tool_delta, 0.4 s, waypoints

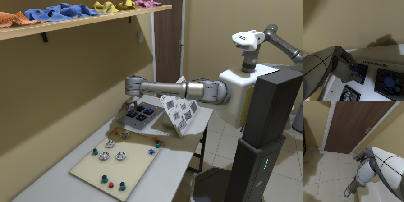R 782 457 1490, 0 100 0, -46 0 89, 104, tips 9 -10 133, 25 112 135, 7 113 135, -11 113 131. L -189 772 1217, 0 100 0, 98 0 20, 15, tips 16 -33 134, 26 -66 136, 6 -63 135, -11 -44 68. Base. Camera 819, -2 49 87, 100 5 0

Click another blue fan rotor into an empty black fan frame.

R500499501 L500500488500500500515t499506500i499492500m501491500r500500501 B500500500
